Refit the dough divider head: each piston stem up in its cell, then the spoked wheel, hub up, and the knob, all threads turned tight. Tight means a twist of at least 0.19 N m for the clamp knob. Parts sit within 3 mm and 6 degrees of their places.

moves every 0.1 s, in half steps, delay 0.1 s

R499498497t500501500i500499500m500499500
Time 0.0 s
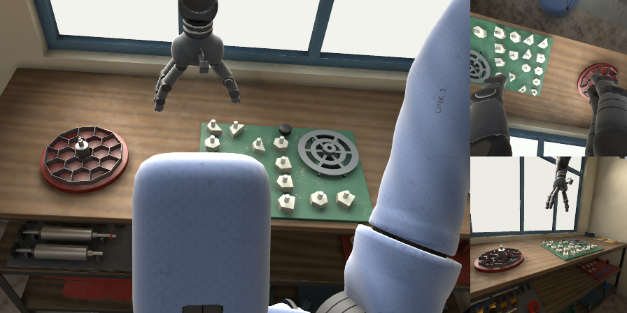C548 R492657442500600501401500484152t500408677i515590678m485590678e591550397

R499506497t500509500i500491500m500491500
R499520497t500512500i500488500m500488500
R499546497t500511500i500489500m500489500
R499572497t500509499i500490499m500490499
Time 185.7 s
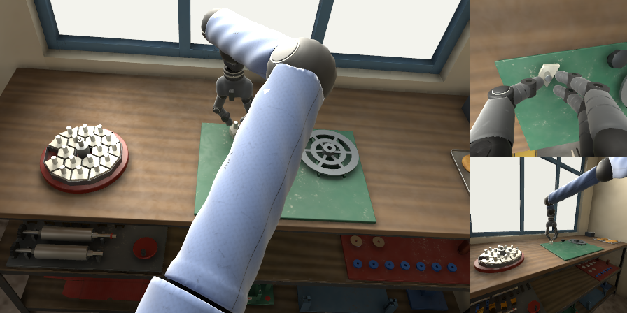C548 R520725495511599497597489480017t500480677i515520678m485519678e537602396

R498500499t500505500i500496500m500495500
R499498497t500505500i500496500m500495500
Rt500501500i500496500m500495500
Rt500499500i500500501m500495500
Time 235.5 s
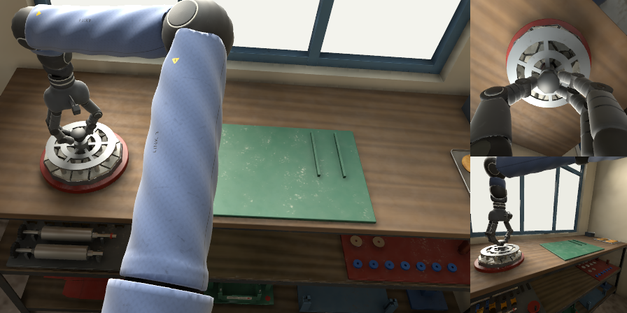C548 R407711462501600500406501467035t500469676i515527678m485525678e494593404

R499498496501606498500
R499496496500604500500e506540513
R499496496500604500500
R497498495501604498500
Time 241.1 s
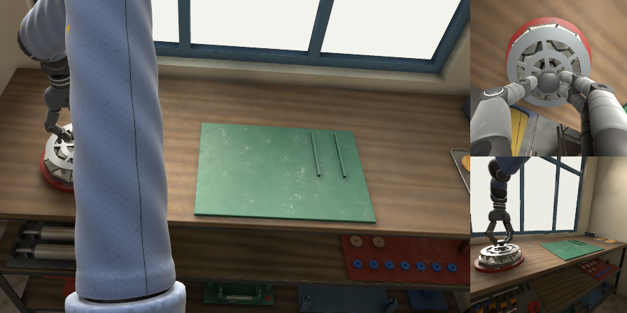C548 R407711462501600500590499544036t500469677i515528678m485527678e464559386

R498496499501536498500t500508498i500495499m500496499
R498496499501564498500t500509498i500494498m500495499
R498498499503590499500i500493498
R500498500503602499500t500509498
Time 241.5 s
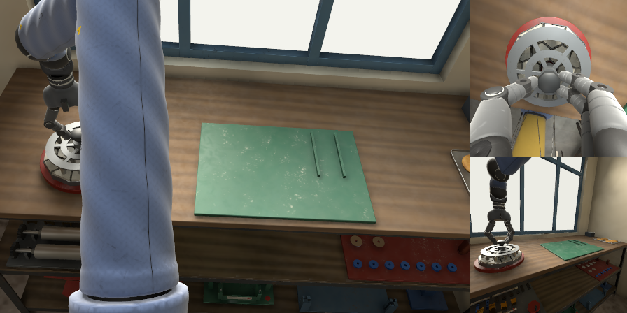C548 R406711462501600500600499502035t500469677i515528678m485526678e470563389

R501496498501606498500t500511497i500492498m500494498
R501498498501606498500t500512497i500491498m500493498
R499498497501606498500t500513496e534540526
R501496498501606498500m500493498
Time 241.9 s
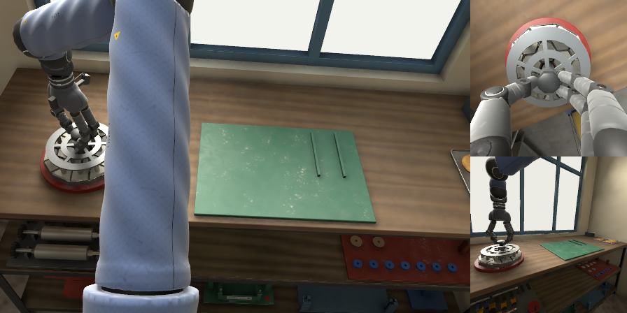C548 R406711462501600500573499432035t500469677i515527678m485526678e479570395

R501498498501606498500
R501498498501606498500
R501498498501606498500e523544520
R501498496501606498500
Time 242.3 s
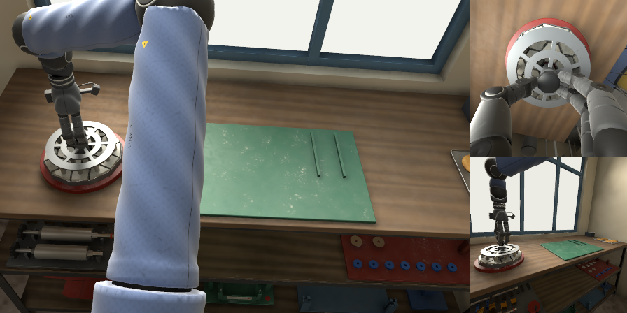C548 R406711462500600500505500400035t500469676i515527678m485526678e486579399

R499496496501606498500
R499498496501606498500e517546520
R499498496501606498500
R499496496501606498500
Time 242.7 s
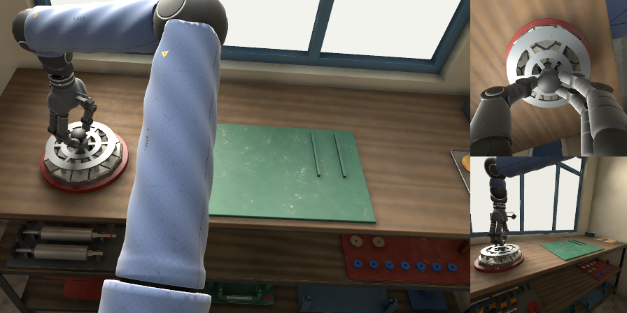C548 R407711462501600500434500425035t500469677i515527678m485526678e491587402

R499498496501604498500e512544516
R499498496501604498500
R497496495501606498500e506538513
R497496495501606498500
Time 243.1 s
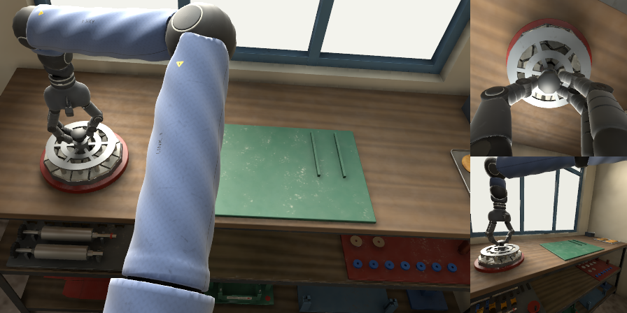C548 R407711462501600500400501492035t500470676i515527678m485526678e495595405

R497498495501606498500
R497498497501604498500e503538511
R497498497501602498500
R497496497501600498500
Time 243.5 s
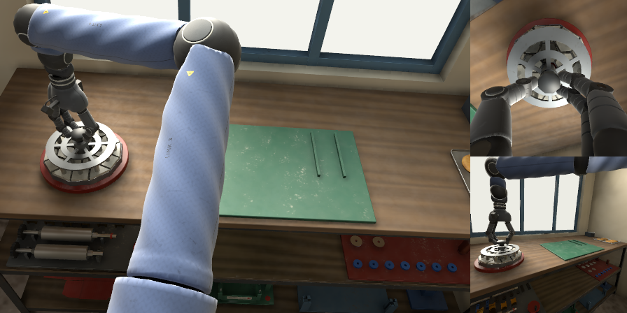C548 R407711462501600500422501563035t500470676i515527678m485526678e497603407

R497498497500596500500e501534509
R497498497500568500500
R497496497500530500500
Rt500511497i500491497m500493498
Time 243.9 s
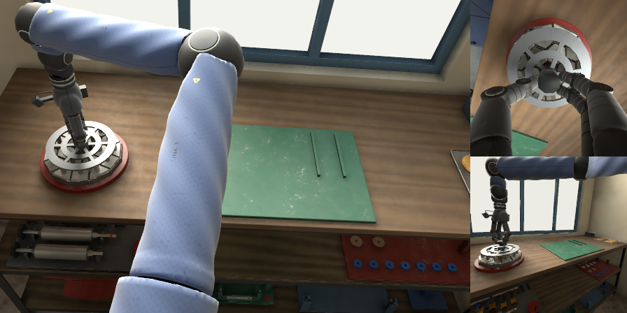C548 R407711462501600500460500592035t500470676i515527678m485526678e499607408

Rt500508498i500493498m500495499
Rt500507498i500494498m500496499
R496498499499496497500t500503499i500497499m500498499e487496500
R496498499499492497500t500500499i500501500m500501500e486486498
R497496497500492500500t500499500i500502500m500502500e489480496
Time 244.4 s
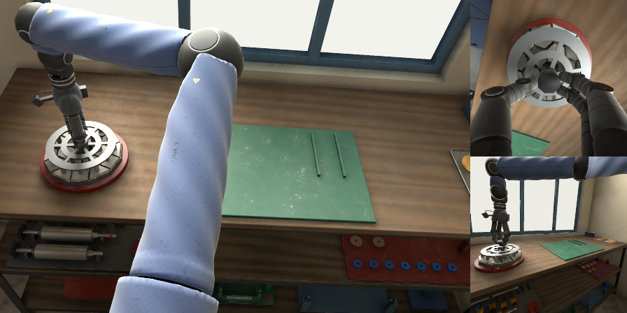C548 R407711462501600500459501591036t500469677i515528678m485526677e497605408

R497496497500494500500t500498500i500503500m500503500e493482496
R499496497500494500500t500496500i500504500m500504500e496494499
R498498499500490500500t500494500i500506500m500507500e497510503
R498500499500460500500t500496500
